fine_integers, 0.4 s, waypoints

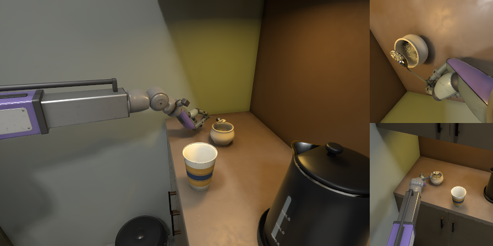R 904 -168 69, 100 1 -4, -4 -18 -98, 0, tips 15 40 122, 23 52 120, 6 52 123, -8 29 64, -17 31 56. Camera 389 -696 422, 54 70 -46, 78 -62 -2
90374,-16847,6907,-13752,11372,-13116,0,1486,4031,12182,2349,5162,12020,649,5244,12267,-816,2853,6409,-1738,3058,5637

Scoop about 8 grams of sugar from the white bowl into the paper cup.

88479,-17786,7791,-13872,11184,-12935,43,1619,4919,11849,2227,4651,11820,603,4799,12033,-858,2883,6315,-1662,3079,5742
